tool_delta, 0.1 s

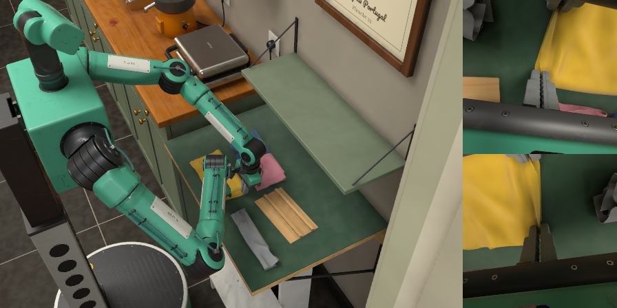R -117 1488 1193, 0 99 11, 44 9 -89, 4. L -28 1488 1232, -17 99 1, -45 -8 89, 2. Base. Camera 1504, -4 72 69, 100 5 0

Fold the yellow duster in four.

R500496492501500500503 L500502492499499500498 B500500500
